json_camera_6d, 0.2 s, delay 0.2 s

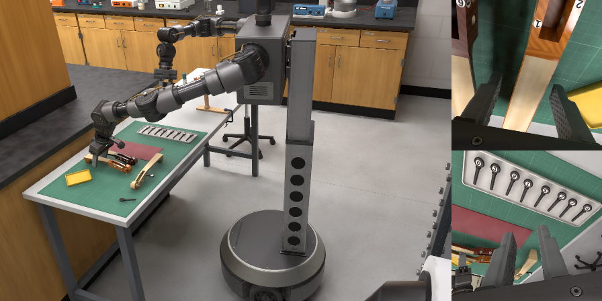R -302 -279 2011, -5 99 11, 97 2 23, 25. L -559 45 1800, -30 74 61, -41 48 -78, 54. Base. Camera 1759, -4 -86 -51
{"right": {"position": [-0.302, -0.279, 2.011], "rotation": [-0.226, -0.114, 0.967, 0.973, 0.021, 0.230], "gripper": 0.025}, "left": {"position": [-0.559, 0.045, 1.800], "rotation": [0.864, 0.479, -0.159, -0.408, 0.478, -0.778], "gripper": 0.054}, "base": [0.000, 0.000, 0.000]}

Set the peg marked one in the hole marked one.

{"right": {"position": [-0.302, -0.279, 2.011], "rotation": [-0.226, -0.113, 0.967, 0.973, 0.021, 0.230], "gripper": 0.025}, "left": {"position": [-0.563, 0.048, 1.804], "rotation": [0.863, 0.481, -0.157, -0.407, 0.476, -0.780], "gripper": 0.054}, "base": [0.000, 0.000, 0.000]}
